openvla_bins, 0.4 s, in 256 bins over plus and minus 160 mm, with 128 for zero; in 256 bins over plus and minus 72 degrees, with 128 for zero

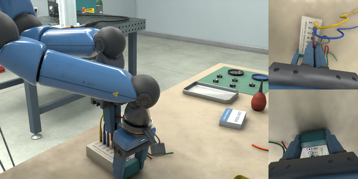R -14 197 784, -14 86 49, -73 24 -64, 60. L -57 98 817, 0 93 36, 73 -25 64, 7. Base. Camera 482, 0 -93 -36

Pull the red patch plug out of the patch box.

128 128 128 128 128 128 134 128 123 126 128 128 128 0 128 128 128
